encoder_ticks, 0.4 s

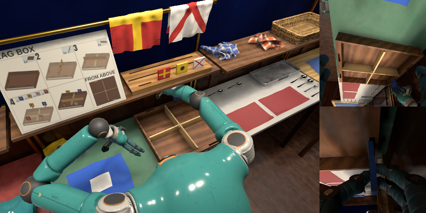R joints 91 35 -69 44 43 -103 25, 647 -354 898, 1 -70 -71, 100 1 1, 2, tips 0 -9 145, 12 9 146, -12 9 146. L joints 70 59 -27 136 91 -87 -82, 360 76 1024, 15 -49 -86, 98 21 5, 126, tips 0 75 145, 12 -74 147, -12 -74 147. Torso joints 451. Base. Camera -166 224 1795, 61 -34 -71, -48 -88 2
3079,2441,1264,2544,2535,876,2330,2,0,-9,145,12,9,146,-12,9,146,2840,2717,1737,3598,3079,1055,1111,126,0,75,145,12,-74,147,-12,-74,147,451,0,0,2048

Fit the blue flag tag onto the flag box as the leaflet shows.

3071,2455,1264,2579,2529,879,2344,0,0,15,131,12,-12,135,-12,-14,134,2840,2717,1737,3598,3079,1055,1111,126,0,75,145,12,-74,147,-12,-74,147,451,0,0,2048
